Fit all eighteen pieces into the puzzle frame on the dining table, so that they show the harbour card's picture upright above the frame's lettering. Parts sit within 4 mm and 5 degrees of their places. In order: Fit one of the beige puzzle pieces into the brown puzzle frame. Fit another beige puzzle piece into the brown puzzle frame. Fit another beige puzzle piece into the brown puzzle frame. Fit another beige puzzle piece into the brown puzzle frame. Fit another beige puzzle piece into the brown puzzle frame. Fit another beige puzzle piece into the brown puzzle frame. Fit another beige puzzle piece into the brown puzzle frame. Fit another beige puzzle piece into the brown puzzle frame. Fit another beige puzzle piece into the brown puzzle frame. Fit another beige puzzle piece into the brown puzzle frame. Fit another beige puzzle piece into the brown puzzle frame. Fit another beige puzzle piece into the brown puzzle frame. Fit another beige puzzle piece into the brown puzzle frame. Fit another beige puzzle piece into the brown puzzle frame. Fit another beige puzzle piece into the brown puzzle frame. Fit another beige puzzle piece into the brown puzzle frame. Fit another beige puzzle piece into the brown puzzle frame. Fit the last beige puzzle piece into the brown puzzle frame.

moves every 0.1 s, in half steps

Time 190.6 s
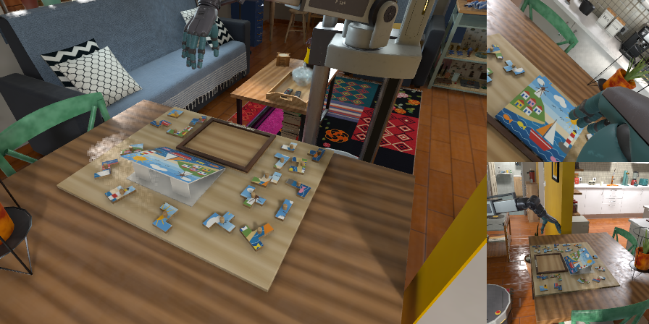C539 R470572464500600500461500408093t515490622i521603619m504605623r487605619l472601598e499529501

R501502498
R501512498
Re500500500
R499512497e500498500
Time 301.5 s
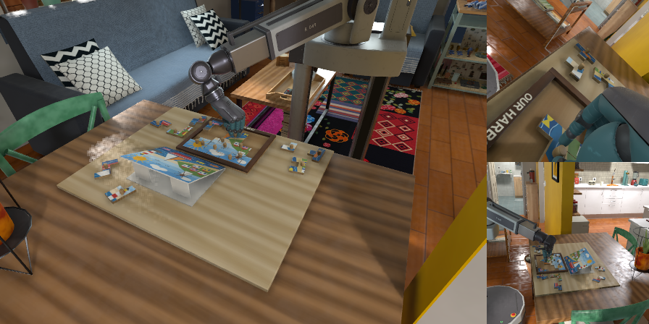C539 R489637462500600499591500458000t515537623i519564622m506536587r491531578l481532570e485580482

R502500501t500496500i499504501
R502490501t500492500i497504501
R504478501
R513468498500502500500i498501500
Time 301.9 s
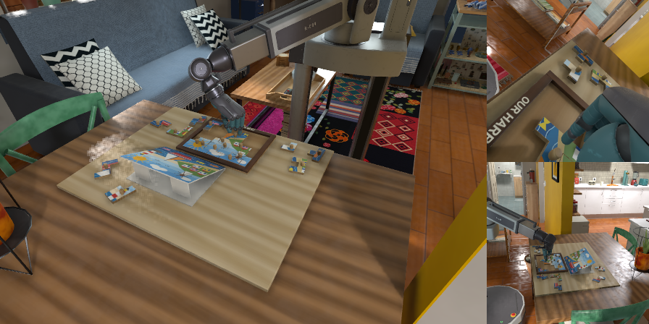C539 R489634462500600499591500457007t515530623i516569623m506536587r491531578l481532570e485578482

R526464491500504500500i499500500
R550474480500508500500i499499500
R575486469500514500500i500498500
R598496455500518500500i500497500
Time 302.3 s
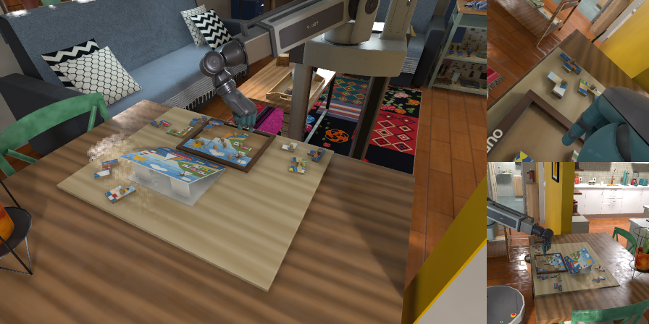C539 R501629457499600500587501451008t514529623i515568623m506536587r491531578l481532570e495573480

R608498443500520500500
R608498429498520499500
R603498417498522499500
R592498407498522499500
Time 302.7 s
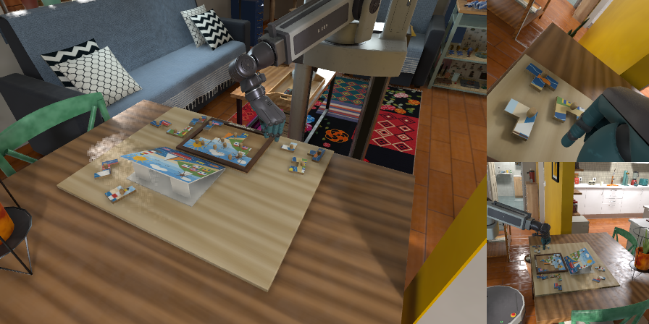C539 R520628444499600501580501440007t515529623i515566623m506536587r491531578l481532570e516572473

R586498399496520499500
R584498398496520499500
R588500400498520499500
R593500403498518499500
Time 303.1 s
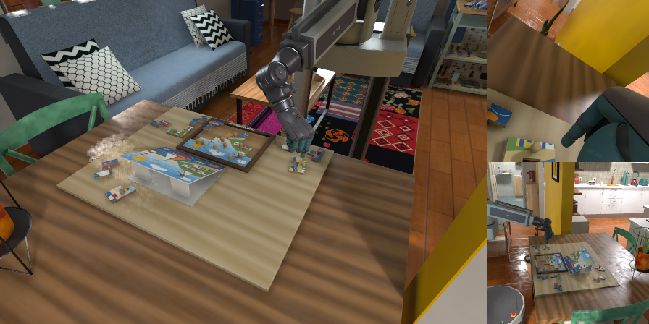C539 R540628421499600501569502428007t515529623i515566623m506536587r491531578l481532570e532571459

R597498411496516499500
R603498417496516499500
R607500424496518499500
R612500430496516499500
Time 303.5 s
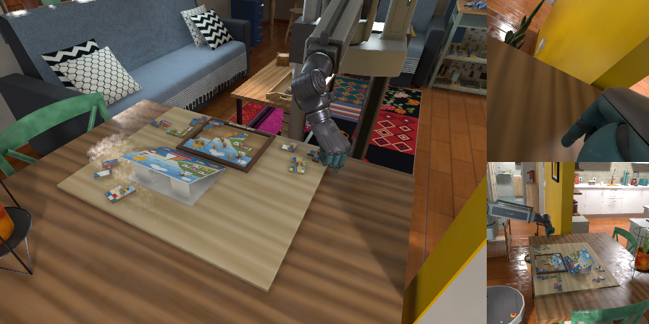C539 R558627406499600501562501421007t515529623i515566623m506536587r491531578l481532570e550571447

R618498436496516499500
R622498444498516499500
R624500453498516499500
R628500460498516499500
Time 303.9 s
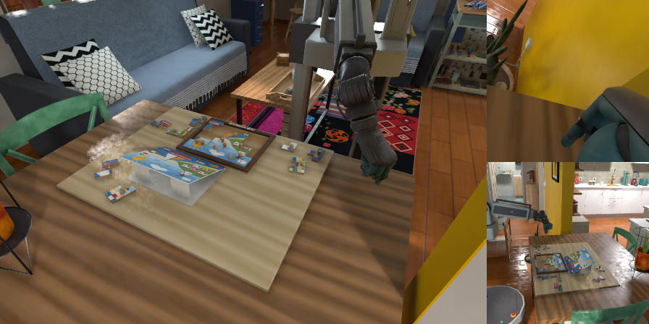C539 R583627394499600501552501415007t515529623i515566623m506536587r491531578l481532570e572571439

R629500469497516497500
R632498478497516497500
R634500487498516499500
R633500495498518499500
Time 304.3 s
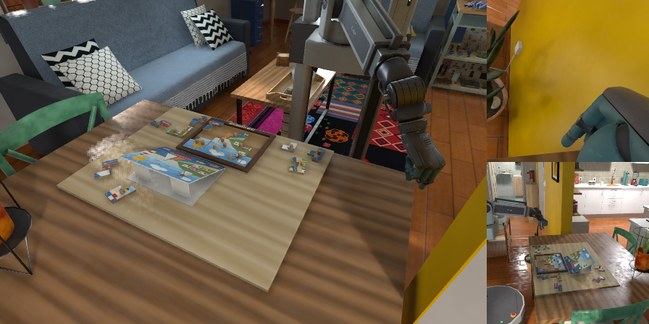C539 R612626389499600500540501409007t515529623i515566623m506536587r491531578l481532570e595571437

R633498504498518499500
R634498514499520497500
R634498521499520497500
R633498518501522498500
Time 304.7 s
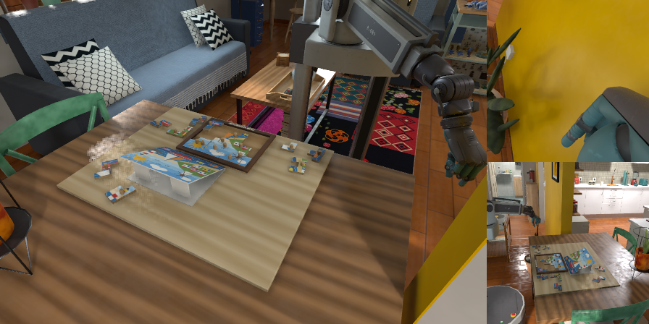C539 R639625392499600500527500404007t515529623i515566623m506536587r491531578l481532570e619570440

R633498510501524498500
R630498492501524498500
R627500477500522500500
R614500469500518500500
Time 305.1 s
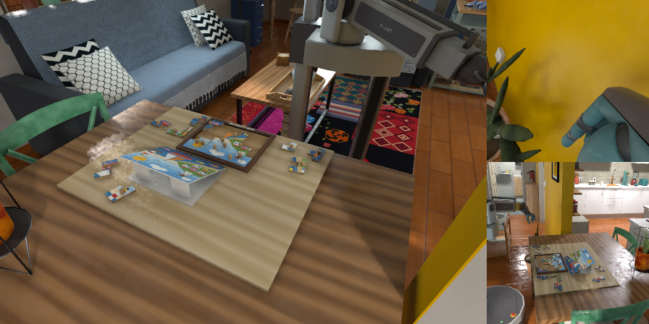C539 R666625389499600501510501401007t515529623i515566623m506536587r491531578l481532570e645570438

R598500468499516497500
R568500477499512497500
R540500487
R518500495500502500500
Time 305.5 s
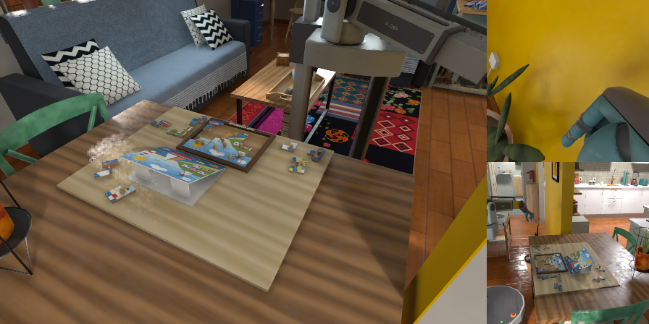C539 R678624385500600500503500400007t515529623i515566623m506536587r491531578l481532570e660570433

R507502498
hold
hold
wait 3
R504504501
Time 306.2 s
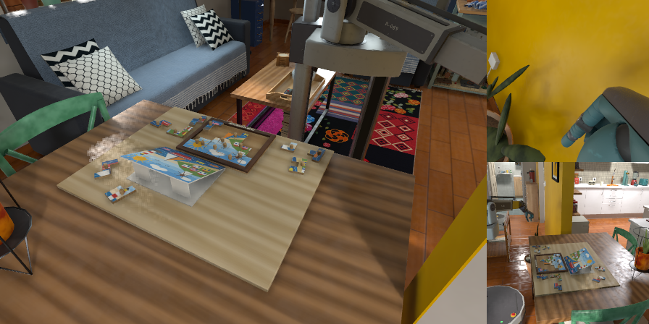C539 R678624385500600500503500400007t515529623i515566623m506536587r491531578l481532570e661570432

R504506501
hold
hold
hold
B500498500
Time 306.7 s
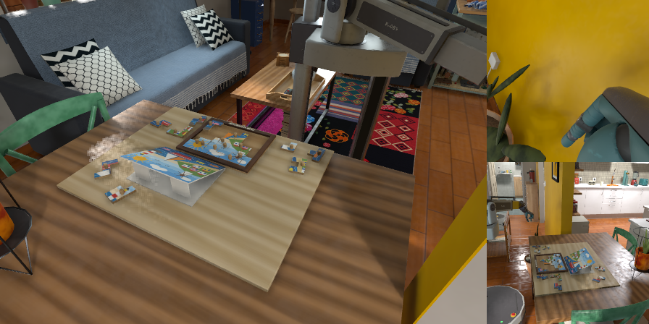C539 R678625385500600500503500400007t515529623i515566623m506536587r491531578l481532570e661571432

B500493500
B500485500
R499500502 B499477500
B499469500
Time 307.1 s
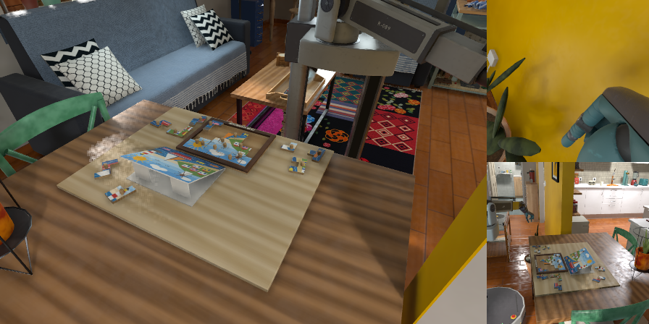C539 R671625388500600500503500400007t515529623i515566623m506536587r491531578l481532570e656571435

B499461500
B499454500
B499448500
B499442501
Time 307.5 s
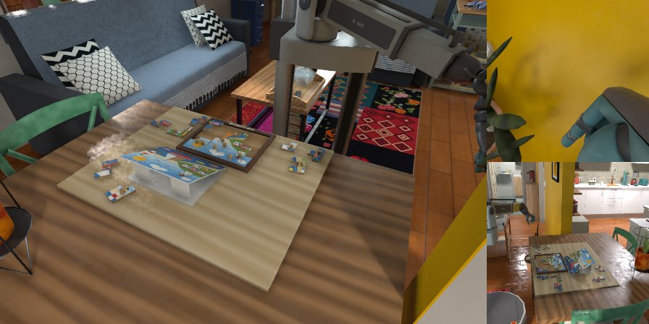C539 R653625396500600500503500400007t515529623i515566623m506536587r491531578l481532570e639571442

B498437501
B498433500
B498429500
B499427501
